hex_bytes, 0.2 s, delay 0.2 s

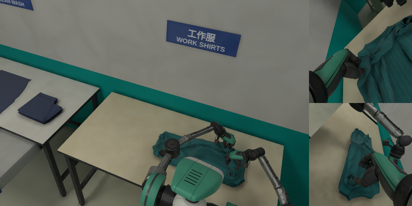R 502 1350 1004, 0 100 0, -77 0 64, 42, tips 15 18 124, 21 75 125, 4 76 125, -12 76 122, -28 78 109. L 532 1423 1211, 7 99 16, -96 2 26, 0, tips 16 -37 125, 21 -52 126, 3 -48 126, -13 -47 122, -28 -49 109. Base. Camera 2336, 1 65 76, 100 -2 0

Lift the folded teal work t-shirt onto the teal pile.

8008008008008008009048008008008008008008008008008008008008008008008058007FD800800800FFF800800800800800800800800800800800800800800800800800800
